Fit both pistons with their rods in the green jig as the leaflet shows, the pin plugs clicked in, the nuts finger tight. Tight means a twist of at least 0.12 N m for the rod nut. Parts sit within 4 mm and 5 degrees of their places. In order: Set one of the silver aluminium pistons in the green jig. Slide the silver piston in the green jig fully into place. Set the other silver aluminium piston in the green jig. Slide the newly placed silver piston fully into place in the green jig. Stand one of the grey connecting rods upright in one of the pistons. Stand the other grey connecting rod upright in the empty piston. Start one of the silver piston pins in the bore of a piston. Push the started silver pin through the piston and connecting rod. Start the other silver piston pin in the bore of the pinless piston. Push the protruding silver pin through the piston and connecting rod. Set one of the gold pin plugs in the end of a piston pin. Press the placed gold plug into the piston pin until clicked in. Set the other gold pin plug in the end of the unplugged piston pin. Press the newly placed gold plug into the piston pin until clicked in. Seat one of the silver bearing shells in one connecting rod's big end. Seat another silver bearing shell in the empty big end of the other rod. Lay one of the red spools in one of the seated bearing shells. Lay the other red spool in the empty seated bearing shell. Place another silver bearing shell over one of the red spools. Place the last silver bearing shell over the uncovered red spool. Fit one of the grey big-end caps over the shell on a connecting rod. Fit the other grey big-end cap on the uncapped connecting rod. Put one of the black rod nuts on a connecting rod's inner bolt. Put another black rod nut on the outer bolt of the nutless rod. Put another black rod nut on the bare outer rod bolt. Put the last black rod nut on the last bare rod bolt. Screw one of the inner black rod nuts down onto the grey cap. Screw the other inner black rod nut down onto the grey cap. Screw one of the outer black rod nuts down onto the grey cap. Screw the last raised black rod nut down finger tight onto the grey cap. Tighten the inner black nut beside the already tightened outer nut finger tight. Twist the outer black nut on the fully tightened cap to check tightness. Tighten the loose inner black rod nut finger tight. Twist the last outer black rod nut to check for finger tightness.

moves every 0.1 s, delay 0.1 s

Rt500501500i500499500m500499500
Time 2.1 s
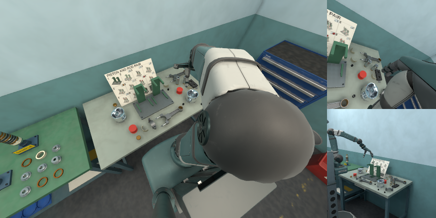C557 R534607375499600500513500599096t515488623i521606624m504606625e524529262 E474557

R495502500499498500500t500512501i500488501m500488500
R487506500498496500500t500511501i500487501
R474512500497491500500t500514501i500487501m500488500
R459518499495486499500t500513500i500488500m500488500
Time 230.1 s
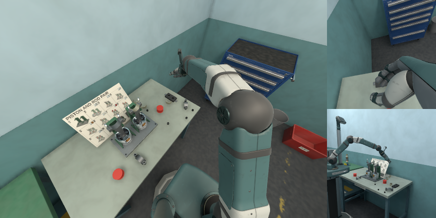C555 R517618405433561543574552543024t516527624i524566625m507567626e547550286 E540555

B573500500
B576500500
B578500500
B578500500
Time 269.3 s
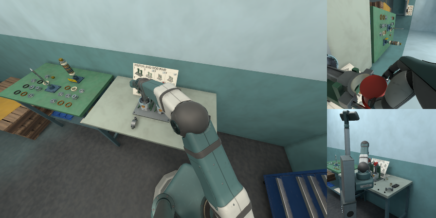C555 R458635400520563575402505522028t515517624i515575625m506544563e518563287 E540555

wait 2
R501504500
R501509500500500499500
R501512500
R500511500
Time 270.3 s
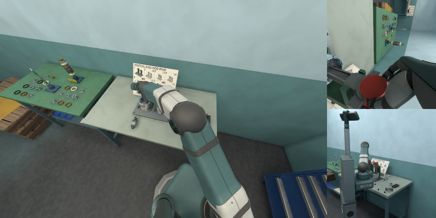C555 R458641400520563575402506521028t515517624i515575625m506544563e517566288 E540555

hold
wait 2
Rt501510499i502490499
Rt500503500i500497500
Rt500499500i500501500
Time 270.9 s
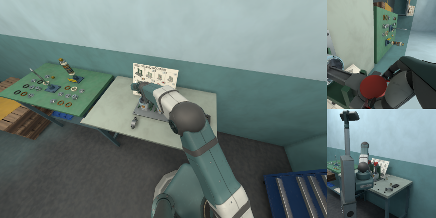C555 R458641400520563575402505521028t515517624i515575626m506544563e517566288 E540555

Rt500497500i500503500
Rt500496500i500503500
Rt500497500
Rt500499500i500502500
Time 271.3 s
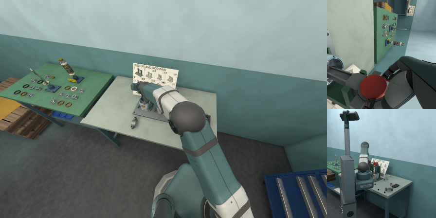C555 R458641400520563575402505521033t515514624i514578626m506544563e517566288 E540555

hold
R500499500
R500494500
R500489500
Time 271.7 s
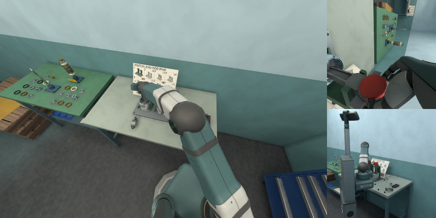C555 R458641400520563575402506521034t515513624i514579626m506544563e517565288 E540555

R501490499m500499505
Rm500499506
R500499500m500500506
Rt500501500m500500506
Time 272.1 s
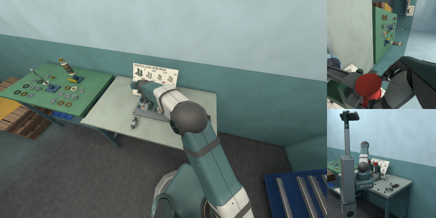C555 R458638400520563575402506521033t515513624i514580626m506544569e518564288 E540555

R500499499t500495500i500506500m500500505
R498497492500499500500t501494500i501507500
R497496483500498500500i501505500m500500502
R498496472499498500500t500493500i500507500
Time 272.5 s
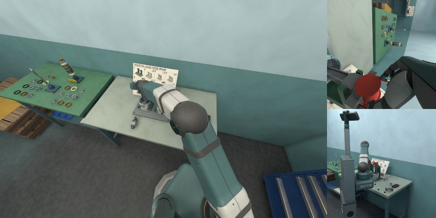C555 R458638397519563575402506520041t515508624i515585626m506543574e518562286 E540555

R505498465498499501500i500504500
R524506468496504503500t500497500
R545516475494509504500
R559523480492513505500
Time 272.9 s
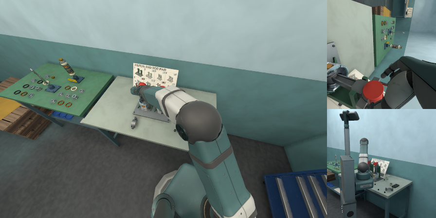C555 R467640384520568571403503524047t515504624i515589626m506543574e522553279 E540555

R563525482491515506500
R564525482491516506500
R565525483491516506500
R566526484492517506500
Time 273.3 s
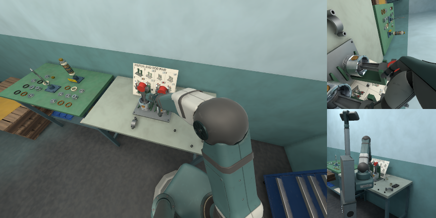C555 R492651376527577557410499544047t516504624i515589626m506543574e531548277 E540555

R567527485492518506500
R567526487492519507500
R568526489492520507500
R569527491492521507500
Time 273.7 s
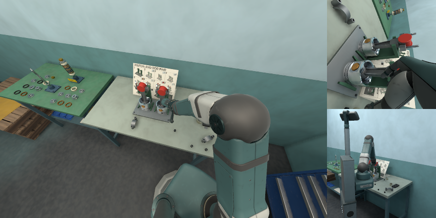C555 R519662369532586540426497567047t516504624i515589626m506543574e539547279 E540555

R569528492493522508500
R569528494494523508500
R569528495494523508500
R570528497494523508500
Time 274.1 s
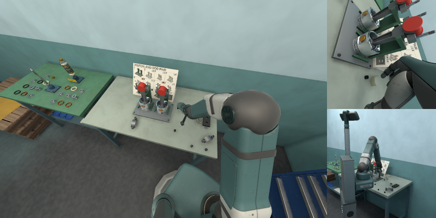C555 R545674366531592521451497587047t516504624i515589626m506543574e549550284 E540555

R569528497495523508500
R564525499496522507500
R557522500496519506500
R543516501497514504500
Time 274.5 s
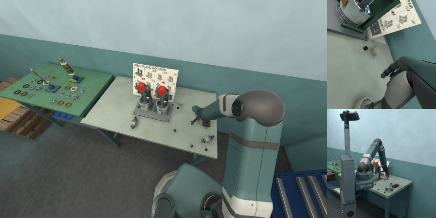C555 R570684365525597506480499598047t516504624i515589626m506543574e561556290 E540555

R529511500499509503500
R515505499500505501500
hold
R502499500
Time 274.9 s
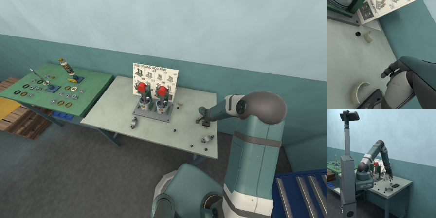C555 R577687364523597503488500599047t516504624i515589626m506543574e565559292 E540555

hold
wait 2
R500508500
R500517500
R500525500
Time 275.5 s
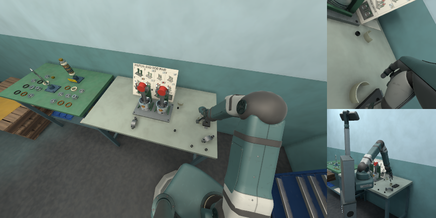C555 R578689365523597503488500599047t515504624i515589626m506543574e565561294 E540555

R500527500500499499500
R500525500
R499519500
R499511500
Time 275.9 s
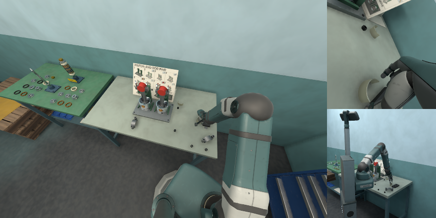C555 R578699365524597503487500599047t516504624i515589626m506543574e566568299 E540555

hold
hold
Rt500505500i500496500
hold
Rt500505500
